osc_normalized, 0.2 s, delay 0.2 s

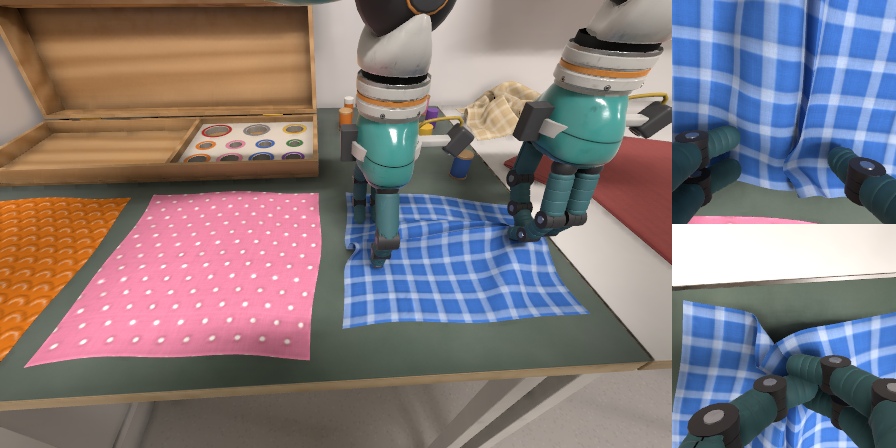R 436 -231 42, 0 -1 -100, -100 0 0, 0, tips 0 11 139, 12 10 142, -12 18 145. L 443 -63 21, 0 1 -100, -100 -1 0, 55, tips 0 37 145, 12 -36 147, -12 -35 146. Base. Head -3 42. Camera 191 -4 264, 74 -4 -67, -5 -100 0

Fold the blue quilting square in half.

[0.000, 0.000, 0.000, 0.000, 0.000, 0.000, 1.00, 0.000, 0.000, 0.000, 0.000, 0.000, 0.000, 0.000, 0.000, 0.000, -0.001, 0.003, -0.009, 0.000, 0.000, 0.000, 0.13, 0.000, 0.000, 0.000, 0.000, 0.000, 0.000, 0.000, 0.000, 0.000, 0.000, 0.000, 0.000, 0.000, 0.000]
